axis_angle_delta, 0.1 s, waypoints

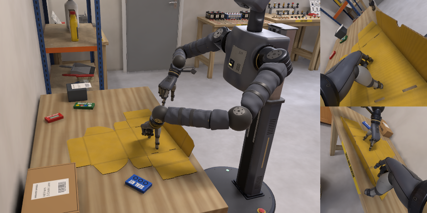R 414 -130 103, 6 2 -100, 78 62 6, 52, tips 15 2 124, 15 94 125, 6 44 75, -10 40 66, -22 39 60. L 563 90 16, 0 1 -100, -8 100 1, 55, tips 15 0 126, 15 -96 127, 6 -45 63, -10 -43 56, -22 -42 51. Base. Camera 928 1199 778, -30 -84 -45, -95 32 4

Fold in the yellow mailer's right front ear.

right position: -0.8 -2.8 0.0; rotation: -0.10 0.21 0.97 6.7; gripper: 5.9; thumb: 0.1 -0.6 0.0; index: 0.0 0.4 0.0; middle: 0.0 0.0 0.0; ring: 0.0 0.1 0.0; little: 0.0 0.0 -0.2
left position: -0.2 0.4 -2.2; rotation: 0.94 0.25 0.22 1.8; gripper: 4.0; thumb: 0.0 -0.4 0.0; index: 0.0 0.6 0.1; middle: 0.0 0.0 0.0; ring: 0.0 0.0 0.1; little: 0.1 0.1 0.1
base: -0.1 0.0 0.0
